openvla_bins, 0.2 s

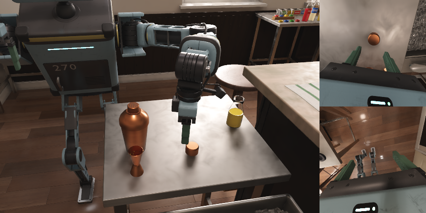R -488 -117 719, -1 84 55, -98 9 -16, 110. L 78 76 723, -1 84 54, -16 53 -83, 65. Base. Camera 535, 1 -84 -55

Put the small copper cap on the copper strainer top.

128 128 128 128 128 128 255 141 139 133 128 128 128 150 128 128 128
